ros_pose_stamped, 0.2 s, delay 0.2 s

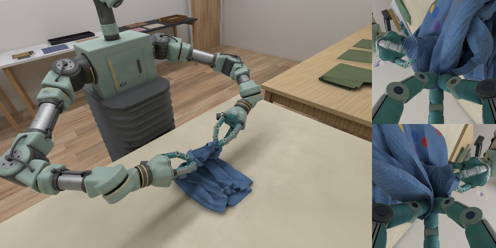R 556 -85 122, 12 93 -34, 16 32 93, 3, tips 0 -14 145, 7 0 147, -7 0 147. L 560 52 121, 11 -93 -35, -16 33 -93, 3, tips 0 14 144, 8 2 147, -6 0 148. Base. Camera 899 -369 601, -62 51 -59, 68 73 -8
right_pose: {position: {x: 0.5564, y: -0.0855, z: 0.1218}, orientation: {x: 0.101, y: 0.813, z: 0.573, w: 0.002}}
right_gripper: {position: 0.0029}
right_thumb: {thumb_x: 0.0000, thumb_y: -0.0143, thumb_z: 0.1449}
right_index: {index_x: 0.0070, index_y: 0.0002, index_z: 0.1475}
right_middle: {middle_x: -0.0070, middle_y: -0.0003, middle_z: 0.1472}
left_pose: {position: {x: 0.5598, y: 0.0516, z: 0.1208}, orientation: {x: -0.099, y: 0.814, z: -0.572, w: 0.001}}
left_gripper: {position: 0.0031}
left_thumb: {thumb_x: 0.0000, thumb_y: 0.0141, thumb_z: 0.1437}
left_index: {index_x: 0.0081, index_y: 0.0023, index_z: 0.1472}
left_middle: {middle_x: -0.0062, middle_y: 0.0001, middle_z: 0.1476}
base: {forward: 0.0000, left: 0.0000, turn_left: 0.000}

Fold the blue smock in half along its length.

right_pose: {position: {x: 0.5744, y: -0.0858, z: 0.1143}, orientation: {x: 0.175, y: 0.795, z: 0.579, w: -0.034}}
right_gripper: {position: 0.0235}
right_thumb: {thumb_x: 0.0000, thumb_y: 0.0045, thumb_z: 0.1341}
right_index: {index_x: -0.0236, index_y: -0.0140, index_z: 0.1218}
right_middle: {middle_x: 0.0245, middle_y: -0.0140, middle_z: 0.1220}
left_pose: {position: {x: 0.5782, y: 0.0517, z: 0.1139}, orientation: {x: -0.175, y: 0.795, z: -0.580, w: -0.035}}
left_gripper: {position: 0.0219}
left_thumb: {thumb_x: 0.0000, thumb_y: -0.0011, thumb_z: 0.1356}
left_index: {index_x: -0.0240, index_y: 0.0140, index_z: 0.1220}
left_middle: {middle_x: 0.0242, middle_y: 0.0139, middle_z: 0.1227}
